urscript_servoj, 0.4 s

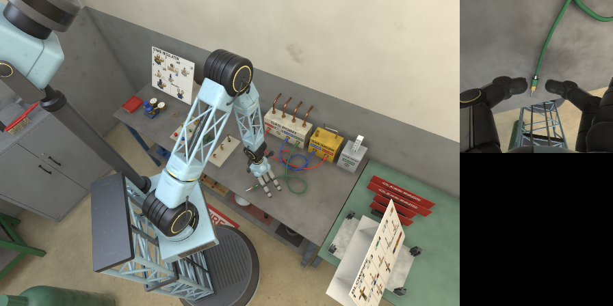R joints -31 48 -4 131 86 1 19, 463 208 87, 3 -1 -100, 25 -97 2, 26, tips 0 -26 158, 30 125 157, 0 24 160, -30 124 157. Torso joints 679. Base. Camera 278 -404 1344, 6 55 -84, 94 -32 -15
servoj([-0.5490, 0.8319, -0.0629, 2.2930, 1.5028, 0.0224, 0.3254])
rq_move(211)
set_thumb([0.000, -0.026, 0.158])
set_index([0.030, 0.125, 0.157])
set_middle([0.000, 0.024, 0.160])
set_ring([-0.030, 0.124, 0.157])
set_torso([0.679])
set_base([0.000, 0.000, 0.0000])

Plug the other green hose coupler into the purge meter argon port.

servoj([-0.2988, 0.8658, 0.1898, 2.3228, 1.2436, -0.1498, 0.6274])
rq_move(210)
set_ring([-0.030, 0.125, 0.157])
set_base([0.000, 0.000, -0.0003])
